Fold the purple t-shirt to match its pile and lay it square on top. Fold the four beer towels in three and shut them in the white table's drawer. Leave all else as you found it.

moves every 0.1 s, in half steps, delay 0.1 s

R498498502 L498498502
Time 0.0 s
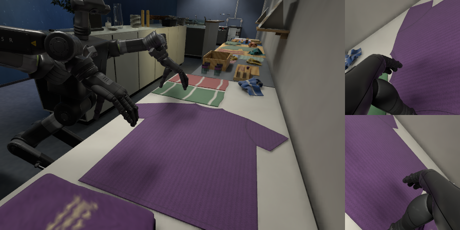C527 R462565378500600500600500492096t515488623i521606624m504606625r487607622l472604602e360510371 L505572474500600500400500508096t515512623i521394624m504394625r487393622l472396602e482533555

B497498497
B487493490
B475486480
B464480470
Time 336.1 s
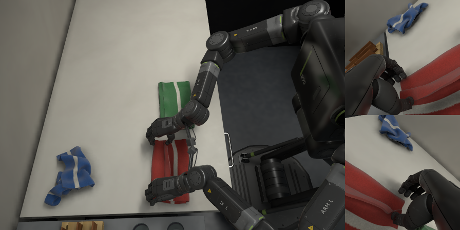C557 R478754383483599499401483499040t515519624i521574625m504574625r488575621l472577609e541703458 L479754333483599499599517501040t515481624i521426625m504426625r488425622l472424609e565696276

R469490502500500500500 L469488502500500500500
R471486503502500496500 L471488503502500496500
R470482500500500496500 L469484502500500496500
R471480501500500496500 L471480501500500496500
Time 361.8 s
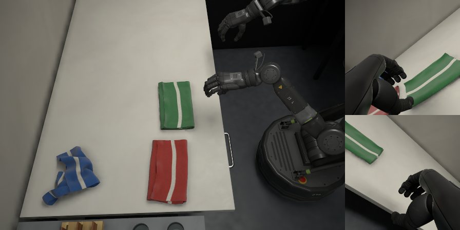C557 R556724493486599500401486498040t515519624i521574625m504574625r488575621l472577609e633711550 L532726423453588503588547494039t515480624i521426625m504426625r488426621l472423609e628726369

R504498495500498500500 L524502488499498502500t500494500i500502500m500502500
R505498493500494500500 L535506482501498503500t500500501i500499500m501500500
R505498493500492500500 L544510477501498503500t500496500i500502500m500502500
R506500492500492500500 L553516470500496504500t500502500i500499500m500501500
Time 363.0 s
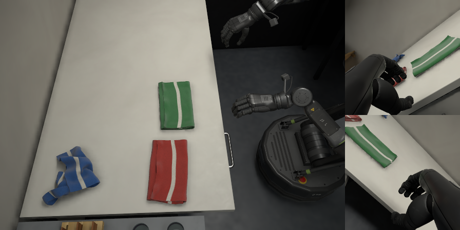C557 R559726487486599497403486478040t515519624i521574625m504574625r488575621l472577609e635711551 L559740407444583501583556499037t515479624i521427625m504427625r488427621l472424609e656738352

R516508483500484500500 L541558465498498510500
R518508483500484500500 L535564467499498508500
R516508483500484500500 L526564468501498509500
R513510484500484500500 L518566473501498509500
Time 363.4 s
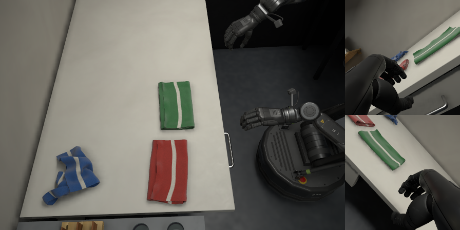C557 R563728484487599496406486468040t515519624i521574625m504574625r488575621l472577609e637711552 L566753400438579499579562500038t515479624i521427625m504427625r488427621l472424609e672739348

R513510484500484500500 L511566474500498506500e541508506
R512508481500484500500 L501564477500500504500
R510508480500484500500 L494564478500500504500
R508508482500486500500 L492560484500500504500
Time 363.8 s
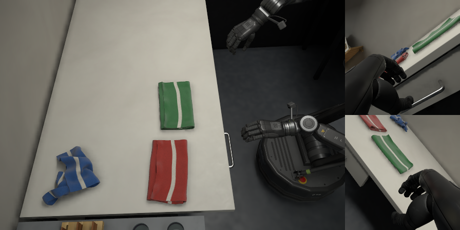C557 R565730480487599495411486457040t515519624i521574625m504574625r488575621l472577609e638712553 L568766395435576499576565501038t515479624i521427625m504427625r488427621l472424609e682741349

R506506485498488499500 L490552487
R505504487498490499500 L490540492
R504502491500494500500 L492528492
hold
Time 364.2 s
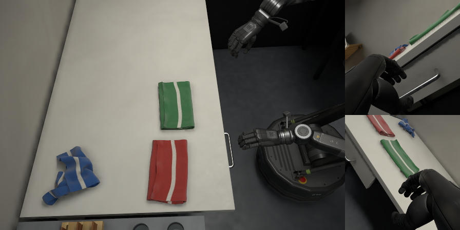C557 R567732477488599493415486450040t515519624i521574625m504574625r488575621l472577609e638712553 L566777393434575499575566501038t515479624i521427625m504427625r488427621l472424609e684744355

R501500498500498500500 L499504497
hold
hold
L500498500
hold
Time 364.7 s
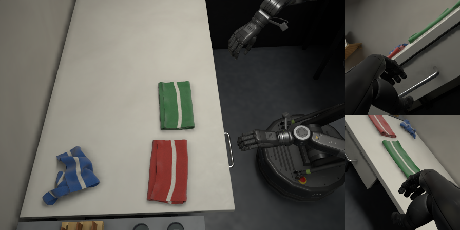C557 R567732477488599493415486449040t515519624i521574625m504574625r488575621l472577609e638712552 L565778392434575499575566501038t515479624i521427625m504427625r488427621l472424609e684744356

hold
R499500502 L497498501
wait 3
L496500498499500502500
L492502499
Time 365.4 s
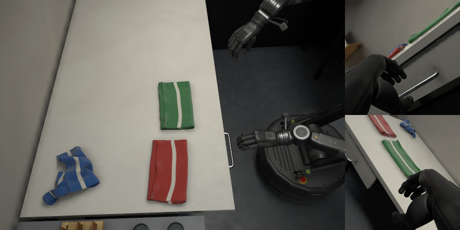C557 R567732477488599493415486449040t515519624i521574625m504574625r488575621l472577609e638712553 L565778392434575499575566501038t515479624i521427625m504427625r488427621l472424609e684744356

L487504501e486500503
L482506501
L477510499
L475514498
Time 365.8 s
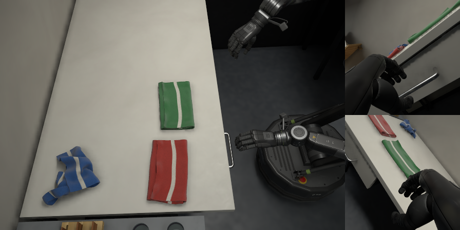C557 R567732477488599493415486449040t515519624i521574625m504574625r488575621l472577609e638712553 L562779392433574499574567501038t515479624i521427625m504427625r488427621l472424609e681745357

L475514498
L476516501
L476518501
L477518499
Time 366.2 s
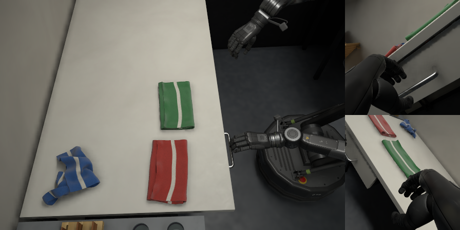C557 R567732477488599493415486449040t515519624i521574625m504574625r488575621l472577609e638712553 L557782392433574499574567501038t515479624i521427625m504427625r488427621l472424609e677746360

L483518499
L487516501
L490512498
L492508499
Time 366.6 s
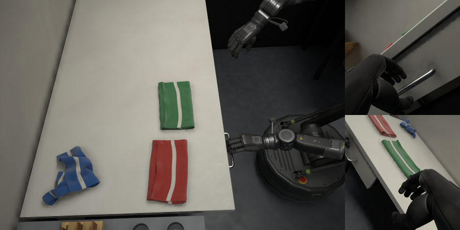C557 R567732477488599493415486449040t515519624i521574625m504574625r488575621l472577609e638712553 L553786392433574499574567501038t515479624i521427625m504427625r488427621l472424609e673746364

hold
hold
hold
Lt500495500i500504500m500505500r500505500l501505500
hold
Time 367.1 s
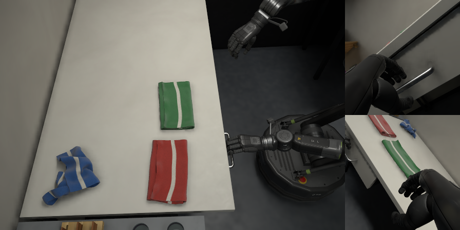C557 R567732477488599493415486449040t515519624i521574625m504574625r488575621l472577609e638712553 L552787392433574499574567501038t515479624i521427625m504427625r488427621l472424609e672746364

Li500504500m500505500r500505500
Lt500496500i500504500m500505500r500505500l500505500
Li500504500m500505500r500505500
Lt500496500i500504500m500505500r500505500l500505500
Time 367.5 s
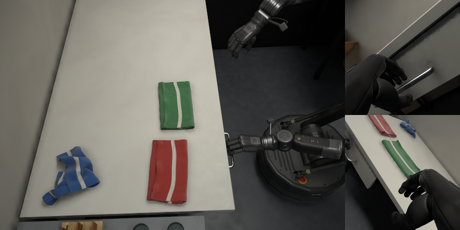C557 R567732477488599493415486449040t515519624i521574625m504574625r488575621l472577609e638712553 L552787392433574499574567501027t515474624i521431625m504433625r488433621l473430609e672746364

Lt500496500i500504500m500505500r500505500l500505500
Lt500496500i500504500m500505500r500505500l500505500
Lt500496500i500504500m500505500r500505500l500506500
Lt499496500i500505500m500505500r500505500l500506500
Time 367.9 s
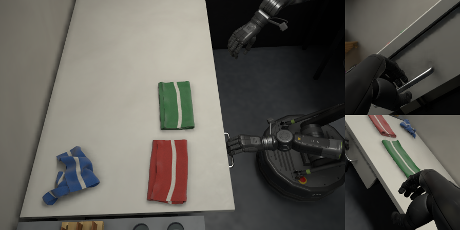C557 R567732477488599493415486449040t515519624i521574625m504574625r488575621l472577609e638712553 L552787392433574499574567501016t516469624i521437625m504439625r488439622l473436609e672746364

Lt499496500i500505500m500505500r500505500l500506500
Lt500496500i500505500m500505500r499500500l500506500
Lt500495500i500505500r500499500l500505500
Lt500501500i500505500m500500499
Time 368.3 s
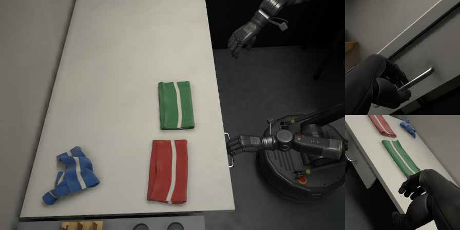C557 R567732477488599493415486449040t515519624i521574625m504574625r488575621l472577609e638712553 L552787392433574499574567501007t515466625i521442625m504444626r488443622l472444610e672746364

Lt500498500i500501500m500503499r500501500l500503500
Lt501485495i500507497m500506497r500502499
Lt503472488i499513494m501509496r500504498
Lt505465482i499518491m501511494r501505498l501503499
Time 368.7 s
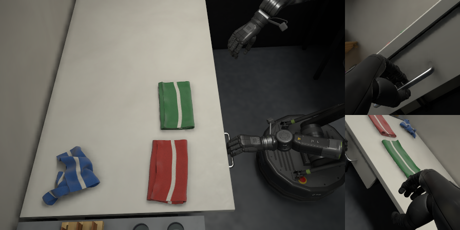C557 R566732477488599493415486449040t515519624i521574625m504574625r488575621l472577609e638712553 L552787392433574499574567501003t515464625i521445625m503445626r487443622l472447610e672746364

hold
Lm501511495l501504498
Lt503467483i492515493m501509496
hold
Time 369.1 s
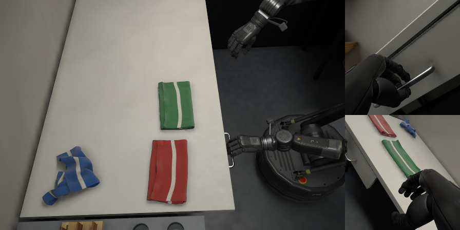C557 R566732477488599493415486449040t515519624i521574625m504574625r488575621l472577609e638712553 L552788392433574498574567500000t517462624i528448624m505448625r488445621l473448609e672746364

Lm500507496
hold
Lt504468484l503504499
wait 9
L504492500
L504490500
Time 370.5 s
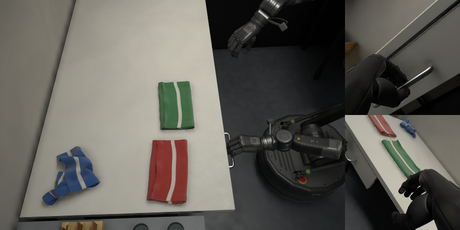C557 R566732477488599493415486449040t515519624i521574625m504574625r488575621l472577609e638712553 L552788392433574498574567500000t515462624i521447625m505448625r488444621l473447610e672746365

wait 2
Lm500509495l500502499
L506490500
L511490500
L517490501
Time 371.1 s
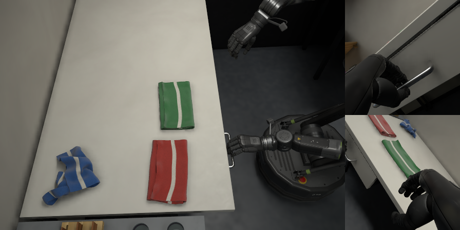C557 R566732477488599493415486449040t515519624i521574625m504574625r488575621l472577609e638712553 L552788392433574498574567500000t515462624i521447625m504448625r488444621l472447609e672746364

L522490500
L526492500
L530492500
L535492499
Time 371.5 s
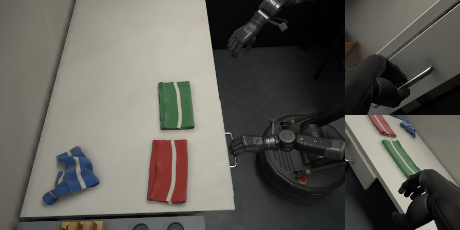C557 R566732477488599493415486449040t515519624i521574625m504574625r488575621l472577609e638712553 L555788392433574499574567500000t515462624i521447625m504448625r488444621l472447609e675747364

L539492501
L541492500
L541492500
L541492500
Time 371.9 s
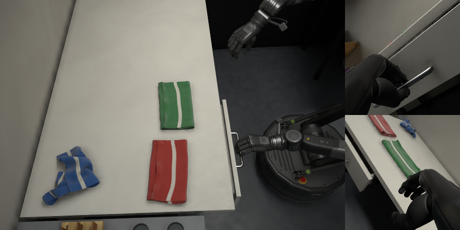C557 R566732477488599493415486449040t515519624i521574625m504574625r488575621l472577609e638712553 L562788392433574498574567500000t515462624i521447625m504448625r488444621l472447609e682747362

L541492500
L541492500
L541492500
L541492500
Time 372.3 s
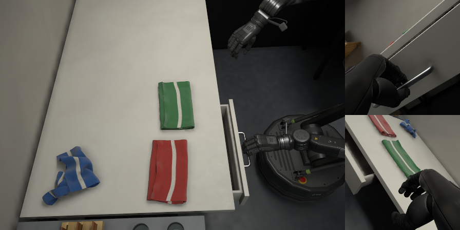C557 R566732477488599493415486449040t515519624i521574625m504574625r488575621l472577609e638712553 L570788393433574499574567500000t515462624i521447625m504448625r488444621l472447609e688746361

L543492500
L543492500
L541492500
L541492500
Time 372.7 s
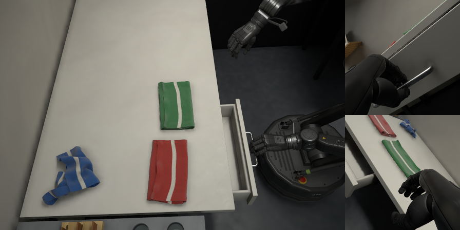C557 R566732477488599493415486449040t515519624i521574625m504574625r488575621l472577609e638712553 L577788393433574499574567500000t515462624i521447625m504448625r488444621l472447609e695745360

L541492500
L541492500
L541492500
L541492500
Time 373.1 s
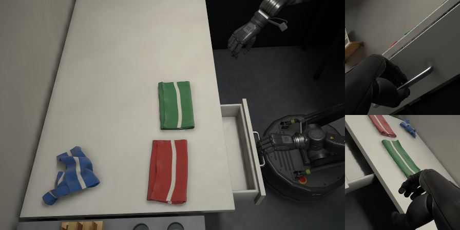C557 R566732477488599493415486449040t515519624i521574625m504574625r488575621l472577609e638712553 L585788393433574499574567500000t515462624i521447625m504448625r488444621l472447609e701743358

L543492500
L541492500
L540492502
L539492501
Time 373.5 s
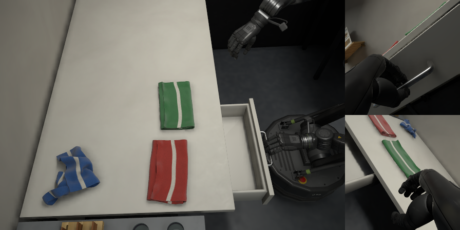C557 R566732477488599493415486449040t515519624i521574625m504574625r488575621l472577609e638712553 L593788393433574499574567500000t515462624i521447625m504448625r488444621l472447609e707741356

L534492501
L530492501
L525492502
L522492500
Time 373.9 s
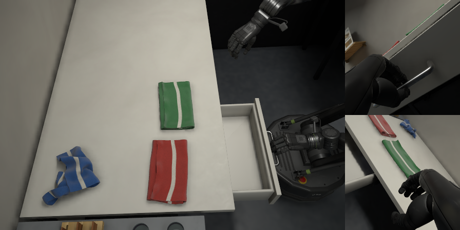C557 R566732477488599493415486449040t515519624i521574625m504574625r488575621l472577609e638712553 L599788393433574499574567500000t515462624i521447625m504448625r488444621l472447609e711738355

L515492500
L511492500
hold
hold
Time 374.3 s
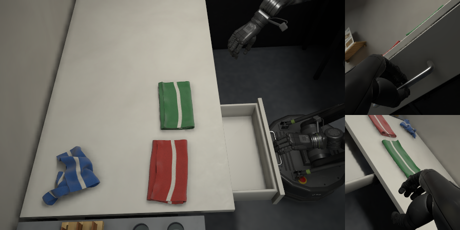C557 R567732477488599493415486449040t515519624i521574625m504574625r488575621l472577609e638712553 L602788393433574499574567500000t515462624i521447625m504448625r488444621l472447609e713737354

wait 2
L508492501
L513492501
L515492500
L517492501
